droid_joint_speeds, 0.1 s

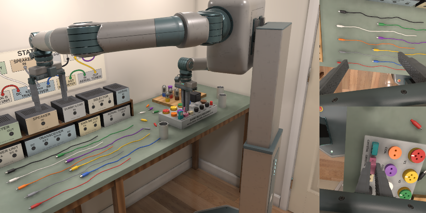R joints 31 40 -68 131 44 -101 3, 359 -168 927, 0 0 -100, 96 -26 0, 12. L joints 91 58 -97 79 -88 84 -160, 653 502 1142, 0 0 -100, 0 -100 0, 128. Torso joints 924. Base. Camera -340 1255 1577, 49 -79 -37, -86 -51 -3

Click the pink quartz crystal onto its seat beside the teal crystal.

[-0.05, 0.00, -0.04, -0.11, -0.08, 0.11, -0.06, 1.00, 0.00, -0.01, 0.00, -0.02, 0.00, 0.00, -0.01, 0.00, -0.001, 0.000, 0.000, 0.00]
